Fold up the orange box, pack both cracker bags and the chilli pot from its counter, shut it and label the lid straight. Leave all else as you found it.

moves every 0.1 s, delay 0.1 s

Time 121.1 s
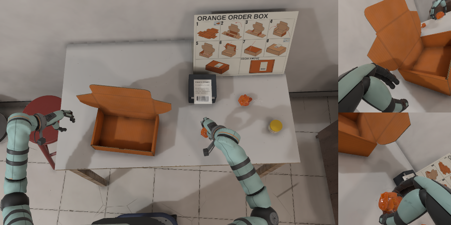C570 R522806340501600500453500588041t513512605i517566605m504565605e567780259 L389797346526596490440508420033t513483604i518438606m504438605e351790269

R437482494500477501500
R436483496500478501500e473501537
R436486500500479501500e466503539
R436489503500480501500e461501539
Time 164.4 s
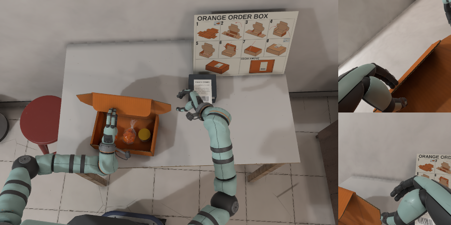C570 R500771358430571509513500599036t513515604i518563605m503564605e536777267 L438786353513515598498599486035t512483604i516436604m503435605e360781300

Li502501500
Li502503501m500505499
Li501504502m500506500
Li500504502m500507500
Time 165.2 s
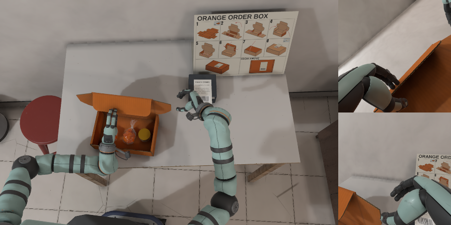C570 R500771358430571509513500599036t513515604i518563605m503564605e536777267 L438786353513514598498599486030t513482605i518440606m504440604e360782300

hold
Lm500504500
L498498500499500500500
L497489491495500500500
L495480481490500501500m500503500e489492503
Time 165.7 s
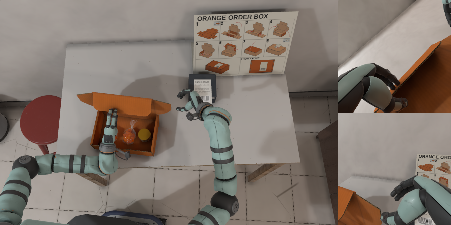C570 R500771358430571509513500599036t513515604i518563605m503564605e536777267 L438784351513517598498598483028t513482605i518441606m503441605e359781300

L489479471490500501500i500499500e484495500
L481483465493499501500m500501500e479502494
L471486470493500500500e472501491
L466487479490501498500m500498500e465495490
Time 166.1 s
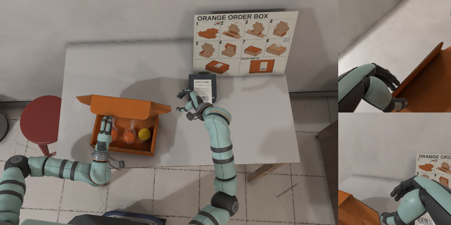C570 R500771358430571509513500599036t513515604i518563605m503564605e536777267 L432778339513529595496596471028t513482605i518440606m503443605e349780298

L470486493480502497500t500503500i500496500m500494500e468490493
L478485504469503496500m500494500e475485498
L483486509463504495500t500503500e480482501
L485486512461504494500e483477503
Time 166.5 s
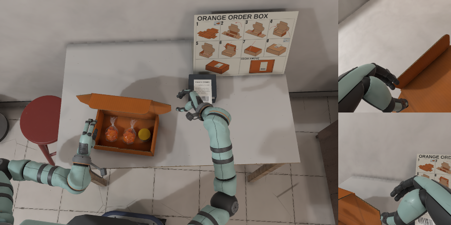C570 R500771358430571509513500599036t513515604i518563605m503564605e536777267 L421774338519561577499579438034t513484605i518437606m503437605e337774297

L484488513461503494500e484472504
L482489515461503493500e483468504
L479491520461502490500
L476493526463502487500
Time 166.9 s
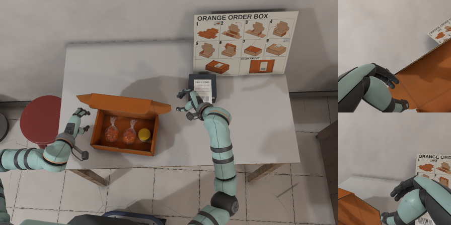C570 R500771358430571509513500599036t513515604i518563605m503564605e536777267 L414770343530591530500531405036t512485605i518436606m503436605e329761298

L470496536469504482500
L465501545478505477500
L464508552492508474500e500530489
L467515554505509475500
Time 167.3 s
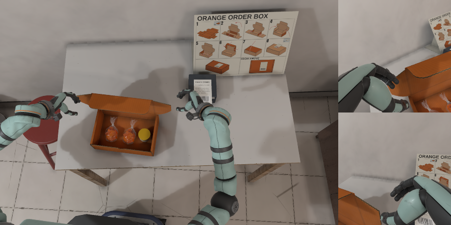C570 R500771358430571509513500599036t513515604i518563605m503564605e537777267 L400770363560579489492491401036t512485605i518436606m503436605e325763294

L478514535508505485500
L493507511505501495500
L501501499502500500500
hold
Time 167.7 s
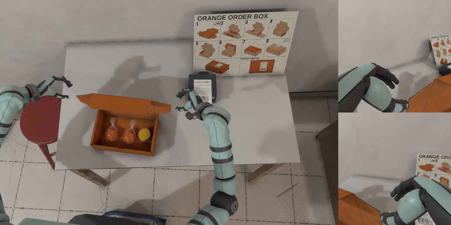C570 R500771358430571509513500599036t513515604i518563605m503564605e537777267 L394773373571570491487500401036t512485605i518436606m503436605e327770292

R499499499 L502500498
R492506501 L507506498
R485514502 L514512498
R482518502 L517515497
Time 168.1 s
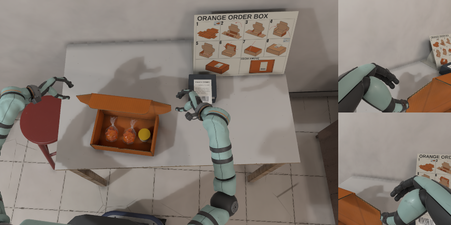C570 R498773358430571509513500599036t513515604i518563605m503564605e535779267 L396775372570571491487500401036t512485605i518436606m503436605e329772292

R481519502501501500500 L517515497
R481519501 L517515497501501500500
R482517501t500502500i500498500m500498500 L516514497t500496500i500504500m500503500
R488510501t500505500i500496500m500495500 L511509497t500493500i500506500m500506500
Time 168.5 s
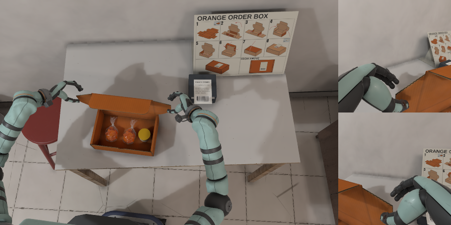C570 R490782360430571510513499599036t513515604i518563605m503564605e530785267 L404782371570571491486501401036t512485605i518436606m503436605e332776293

Ri500496500m500495500 Li500506500
Rt500504500i500496500m500495500 Lt500494500i500507500m500506500
Rt500503500i500496500m500495500 Lt500495500i500507500m500506500
Rt500503500i500496500m500495500 Lt500495500i500507500m500506500
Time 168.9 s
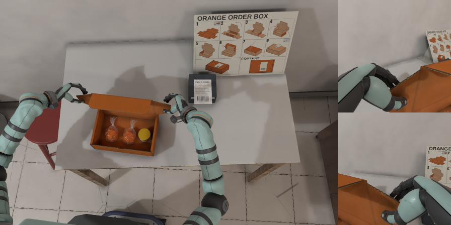C570 R488784360430571510513499599026t513520604i518559605m503558605e529785267 L406784371570571491486501401021t513478605i518444606m503443606e333777292

R500499499t500503500i500496500m500495500 Lt500495500i500507500m500506500
Rt500503500i500496500m500495500 Lt500495500i500507500m500506500
Rt500504500i500496500m500495500 Lt500495500i500507500m500506500
Ri500496500m500495500 Lt500494499i500507499m500506499
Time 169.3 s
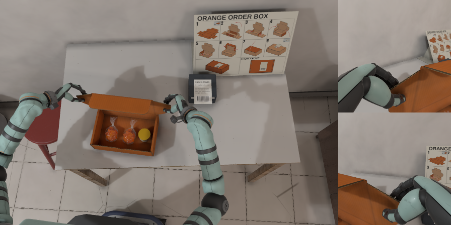C570 R488784360430571510513499599017t513523604i518553605m503551605e529785267 L406784371570571491486501401006t513471605i518453606m503452606e333777292

Rt499504500i500496500m500495500 Lt500494499m500506499
Rt499504500i500496500m500495500 Lt500496500m500505500
Rt500504500i500496500m500495500 Lt501491497i499507497m500502499
Rt500504500i500496500m500495500 Lt502482492i498514494m501504497
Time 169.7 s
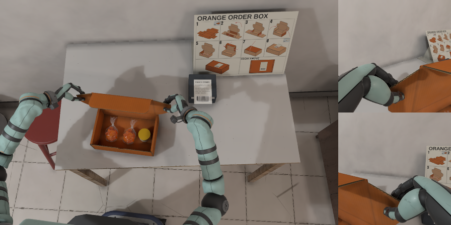C570 R488784360430571510513499599008t512527604i518549605m503546606e529785267 L406784371570571491486501401000t513469605i518456606m503456606e333777292

Rt500504500i500495500 Lt503474486i498518491m501507495
Rt500504500i500495500 Lt503475487i498518491
Rt500502500 Li498519491
Rt501509497i499495498m500496498 Lt503476488
